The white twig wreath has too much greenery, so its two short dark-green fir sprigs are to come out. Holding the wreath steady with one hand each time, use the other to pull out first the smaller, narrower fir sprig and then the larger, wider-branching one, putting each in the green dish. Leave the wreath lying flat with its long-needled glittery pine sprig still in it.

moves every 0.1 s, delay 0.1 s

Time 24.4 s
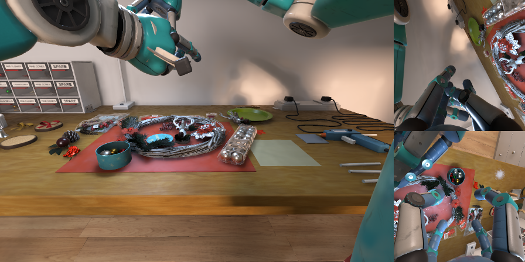C523 R474493354459589481424478561066t500460623i540500623m500540623r460500623e560475350 L495501341555523580522589460000t500479612i518500631m500475631r482500631e429507239

hold
R501499499 L501499499
R501503499e499505500 L501503499e495499501
R501509499e499512501 L501509499e491500502
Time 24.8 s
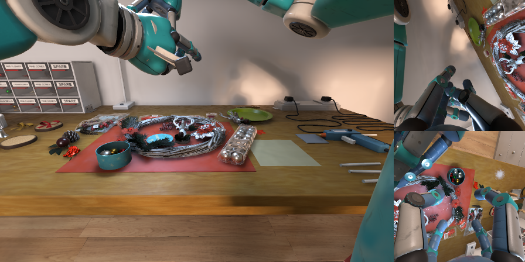C523 R474493354459589482424478561066t500460623i540500623m500540623r460500623e560476350 L496501340555523580522589460000t500479612i518500631m500475631r482500631e428507239

R500516500e498519501 L499515500e490506503
R500521500499500500500e499523502 L500520500e492512503
R500525499e500526502 L501525500e493515503
R501525499e500526502 L501526500e494517502
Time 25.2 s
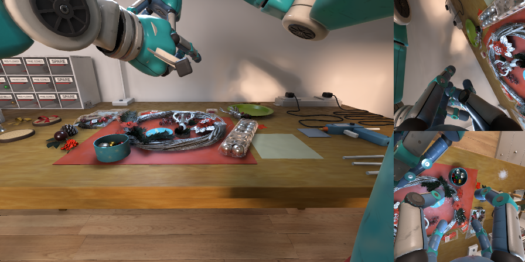C522 R474495354459589481424478561066t500460623i540500623m500540623r460500623e559479352 L495503341555523580522589460000t500479612i518500631m500475631r482500631e424505241

R501521500e499523502 L501520499e495518502
R500518500e499521502 L500518499e496518502
R500516499e499519502 L500517499e496517502
R501518499e499520502 L500518499e496518502
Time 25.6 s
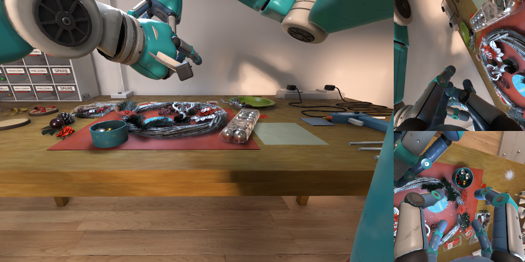C522 R473496354459589481424478562066t500460623i540500623m500540623r460500623e559480352 L495504341555523580522589460000t500479612i518500631m500475631r482500631e422504242

R501517499e499520502 L501517499e496518503
R501518499e499521503 L501518500e497519503
R500517499e499521503 L501518500e497519503
R501519500e499521503 L501519499e496520503
